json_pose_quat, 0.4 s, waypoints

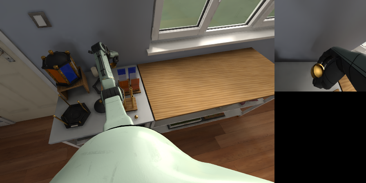R 863 60 859, 1 0 -100, 82 -57 1, 51, tips 20 19 149, 31 90 150, 8 90 150, -14 51 67. Base. Camera 102 -13 1509, 56 -10 -82, -18 -98 0
{"arm": {"position": [0.863, 0.060, 0.859], "rotation": [0.002, 0.886, 0.465, 0.004], "gripper": 0.051, "thumb": [0.020, 0.019, 0.149], "index": [0.031, 0.090, 0.150], "middle": [0.008, 0.090, 0.150], "ring": [-0.014, 0.051, 0.067]}, "base": [0.000, 0.000, 0.000]}

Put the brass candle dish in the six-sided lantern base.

{"arm": {"position": [0.749, 0.156, 0.905], "rotation": [-0.001, 0.811, 0.585, 0.002], "gripper": 0.038, "thumb": [0.020, 0.029, 0.148], "index": [0.031, 0.084, 0.149], "middle": [0.008, 0.085, 0.149]}}
